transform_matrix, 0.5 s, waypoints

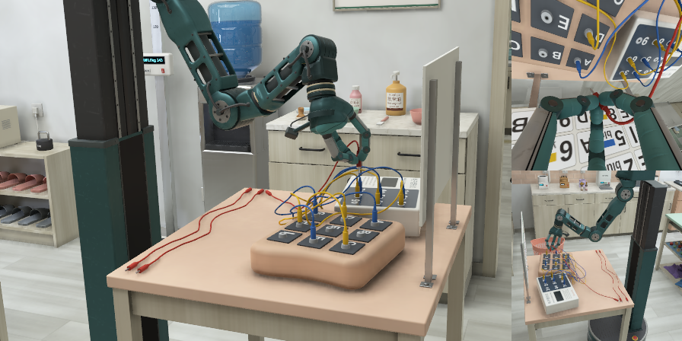R 546 -66 216, 39 34 -86, 17 89 43, 3, tips 0 -6 147, 10 6 150, -11 6 150. Base. Camera 911 -1449 552, -39 89 -24, 92 39 -4
matrix: -0.906 0.171 0.387 0.546 0.313 0.885 0.343 -0.066 -0.284 0.432 -0.856 0.216; gripper: 0.003; thumb: 0.000 -0.006 0.147; index: 0.010 0.006 0.150; middle: -0.011 0.006 0.150
base: 0.000 0.000 0.000

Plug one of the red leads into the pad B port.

matrix: -0.864 0.361 0.352 0.571 0.502 0.679 0.536 -0.148 -0.046 0.639 -0.768 0.160; gripper: 0.001; index: 0.000 0.000 0.143; middle: 0.000 0.000 0.144
